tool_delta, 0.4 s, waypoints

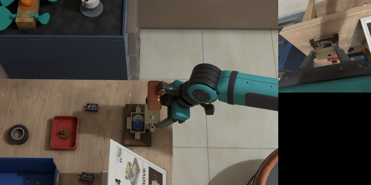R 42 1261 583, -50 87 2, -3 0 -100, 67. Camera 1363, -2 89 46, 100 2 0

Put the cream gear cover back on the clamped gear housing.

R472500541499500500490
